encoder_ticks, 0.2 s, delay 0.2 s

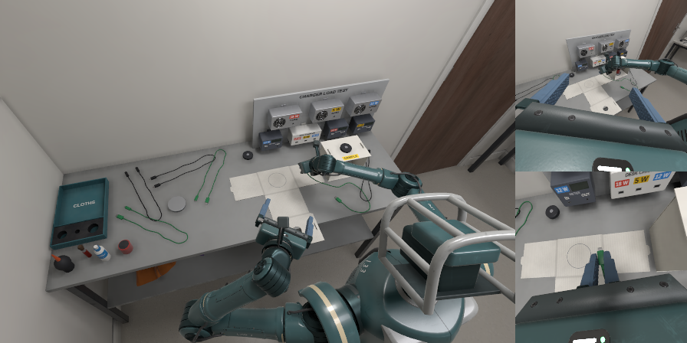R joints 76 20 -77 79 -139 73 59, 656 -83 141, 64 0 -76, 1 -100 0, 11. L joints 61 62 14 141 -77 89 25, 302 208 475, 74 -59 -32, -66 -74 -17, 110. Torso joints 374. Base. Camera -13 449 1139, 56 -26 -79, -38 -93 3
2910,2281,1170,2942,471,2876,2724,11,2745,2757,2204,3657,1168,3065,2332,110,374,0,0,2048

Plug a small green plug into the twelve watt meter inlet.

2911,2282,1170,2943,471,2877,2724,0,2746,2757,2205,3658,1169,3065,2332,110,374,46,58,2026
